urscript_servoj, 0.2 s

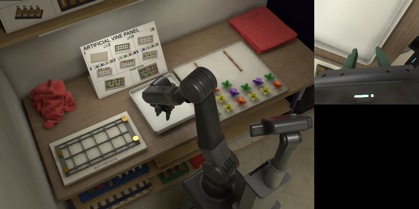R joints -13 26 102 0 53 76, 463 28 78, 0 0 -100, -89 -45 0, 45. Torso joints 411. Base. Camera -438 561 1520, 53 -30 -79, -55 -84 -5
servoj([-0.2292, 0.4507, 1.7717, 0.0029, 0.9191, 1.3346])
rq_move(150)
set_torso([0.411])
set_base([0.000, 0.000, 0.0000])

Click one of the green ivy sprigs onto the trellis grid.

servoj([-0.1195, 0.4561, 1.7620, -0.0021, 0.9212, 1.0595])
set_base([0.000, 0.000, 0.0002])
